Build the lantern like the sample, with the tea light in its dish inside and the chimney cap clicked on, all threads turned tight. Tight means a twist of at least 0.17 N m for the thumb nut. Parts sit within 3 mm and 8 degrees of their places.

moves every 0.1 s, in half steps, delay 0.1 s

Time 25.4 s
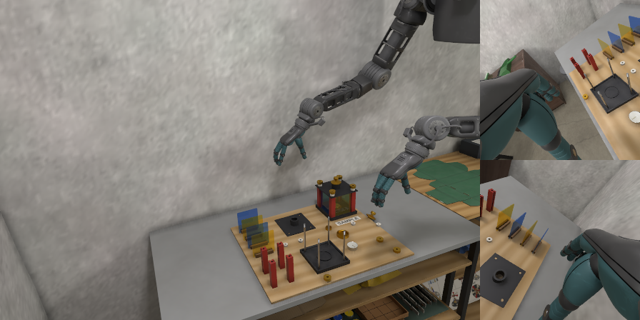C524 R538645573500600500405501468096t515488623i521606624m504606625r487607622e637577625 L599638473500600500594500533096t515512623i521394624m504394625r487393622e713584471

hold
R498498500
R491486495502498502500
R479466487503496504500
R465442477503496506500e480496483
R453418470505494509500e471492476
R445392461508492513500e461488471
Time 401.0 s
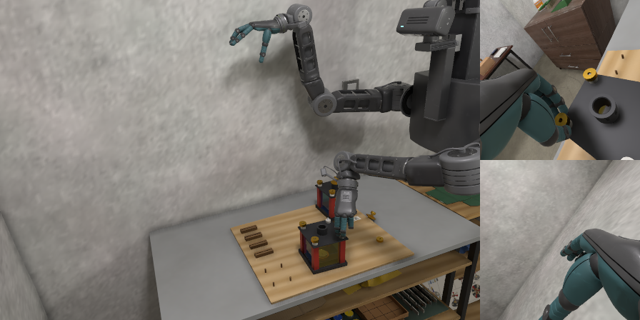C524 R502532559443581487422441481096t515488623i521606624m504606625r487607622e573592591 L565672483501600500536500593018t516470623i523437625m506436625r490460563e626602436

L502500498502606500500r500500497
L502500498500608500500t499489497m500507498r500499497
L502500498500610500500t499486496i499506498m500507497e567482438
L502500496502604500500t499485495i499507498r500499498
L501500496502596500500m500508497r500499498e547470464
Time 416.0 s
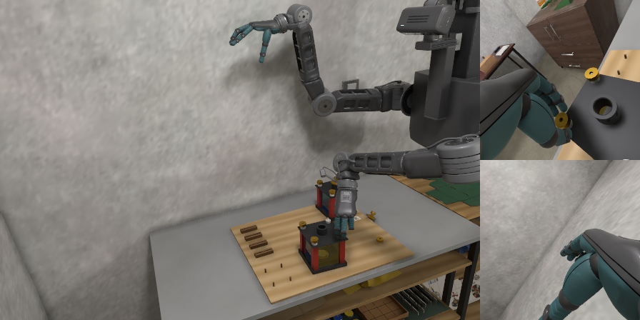C524 R502533559443581487422441481096t515488623i521606624m504606625r487607622e572592591 L565673482501600500528500596026t515474624i524433625m506432625r490460566e624597439

Li500505500m500504500
Lt500497500i500505500m500504500
Lt500501500i499500500m500505500
Lt501495499i499503499m500502499r500500499
Lt501488497i499506498m500504498r500500497
Lt501485496i499507498m500505497
L500500500500508500500t501489497i499505498m500504498r500500497
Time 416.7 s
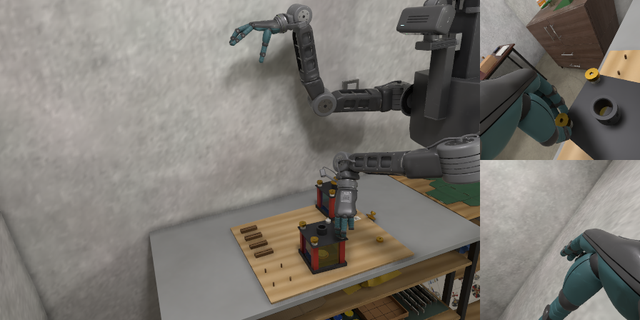C524 R502533559443581487422441481096t515488623i521606624m504606625r487607622e572592591 L565673482501600500528500596019t515471624i524438625m506437625r490460565e624597439

L500500500500544500500t501489497i499507498m500505498r500500497
L500500498500582500500e537474446
L500500498502604500500r500500497
L500500498502608500500t501488496m499505498r500500497e562472429
L500500498500608500500t501486496m499506498
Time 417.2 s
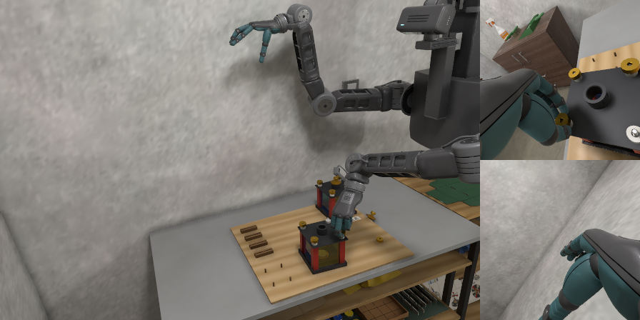C524 R502533559443581487422441481096t515488623i521606624m504606625r487607622e572592591 L565673482501600500570500571017t515470624i524439625m507437625r490460561e631593430

L500500498500608500500t501484495i498508498r500499497e562480443
L500500498502602500500t500483495m500506498
L501502496502594498500t500484495i498509497e535468476
L501502496502580498500r500499499
L499500496502564500500e508466501
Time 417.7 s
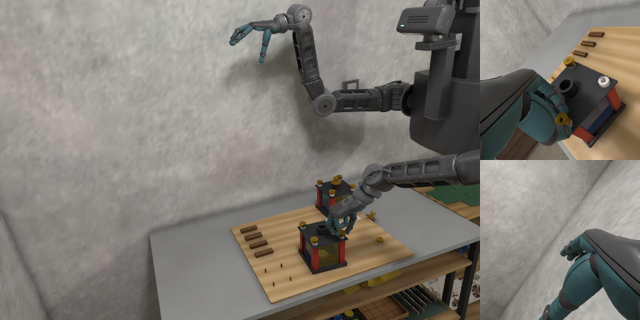C524 R502533559443581487422441481096t515488623i521606624m504606625r487607622e572592591 L565673482501600499599499486017t516469624i524438626m506437625r490459557e644586417

L499500496502552500500
L499500496500548500500
L496502498500546500500e501516496
L496502498500548500500e506552485
L497500496500550498500
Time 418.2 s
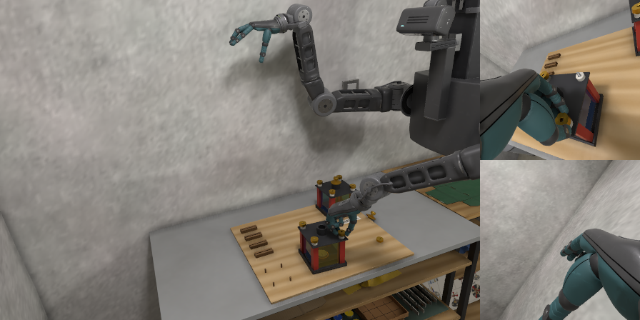C524 R502533559443581487422441481096t515488623i521606624m504606625r487607622e573592591 L565673482500600500580499439017t516469624i524438625m506438625r490458556e645582417

L497500496500552498500t498485495r500499500
L496500498502556498500
L496500498502570498500
L496500498500584500500e460546531
L496502498500596500500
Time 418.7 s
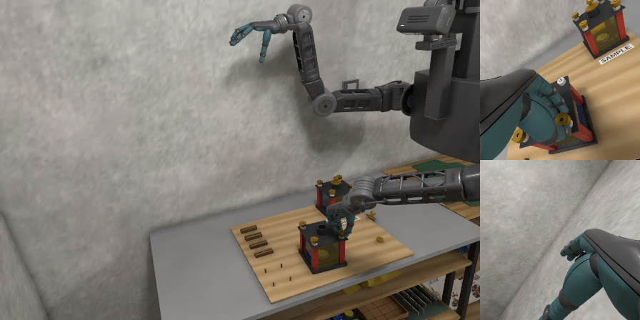C524 R502533559443581487421441481096t515488623i521606624m504606625r487607622e572592591 L565673482501600500539499408017t516469624i524438625m506437625r490457556e645598416

L496500498500604498500e433528564
L496500499500608498500
L496500499500610498500e426512589
L496500499500610498500
L496500501500610498500e439502597
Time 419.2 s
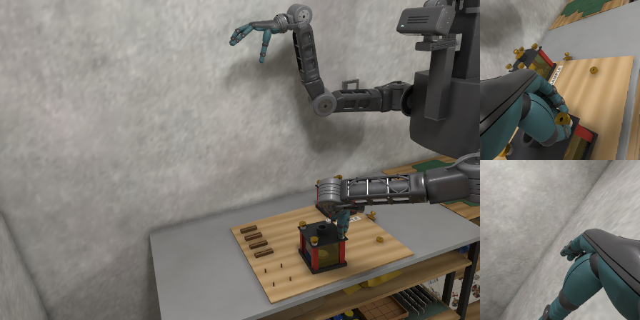C524 R502533559443581487422441481096t515488623i521606624m504606625r487607622e572592591 L565673482500600500450500413017t515469624i524438625m506437625r490457556e629604432

L496500501500608498500
L498500502498608500500e459492579
L498500502498610500500
L498500502498608500500t499488496i499509497e480478548
L500500502498576498500t500495499i499504499m500504499
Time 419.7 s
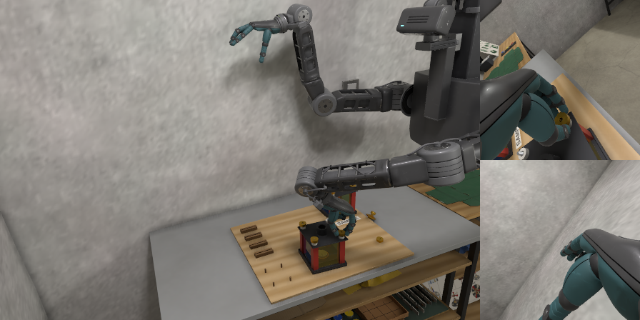C524 R502533559443581487422441481096t515488623i521606624m504606625r487607622e572592591 L564673482500600500400500494017t514468623i524437625m506436625r490457556e617603452

L500500502498534500500t501501500i500499500m500499500
L500500502500506500500t501502500i500497500m500497500
L500500500500496500500t500504500i500495500m500495500
L500500500500466500500t500506500i500493500m500494500r500501503
L500500500500426500500m500496500r500501505
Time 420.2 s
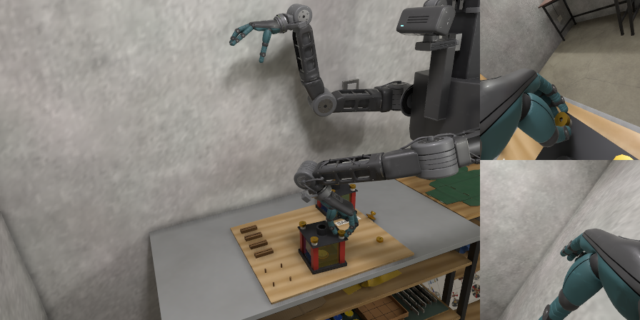C524 R502533559443581487422441481096t515488623i521606624m504606625r487607622e572592591 L564673482500600500403500526022t515471624i524435625m506433625r490457556e616601455

L500502498500400500500i500497500r500501505e513518463
L500500498500392500500t500501501r500501505
L500500498500392500500t500501501r500501505e531508429
L500500498500392500500r500501504
L500500498500392500500e554496412
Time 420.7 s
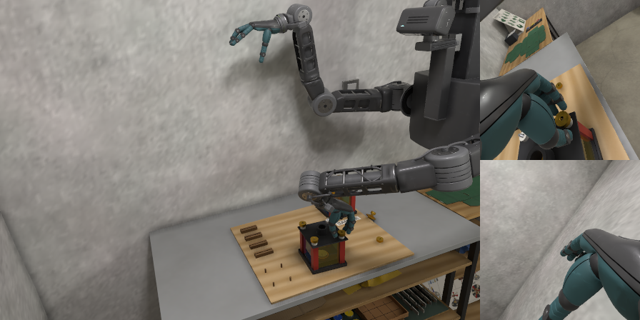C524 R502532559443581487422441481096t515488623i521606624m504606625r487607622e572592591 L564673482500600499416500446032t515476624i524429626m506429625r490459563e621605444

L502500500500392500500r500501501
L502498500502392502500e570488412
L502500500502392502500
L502500498502398502500e565472436
L502500500502406502500
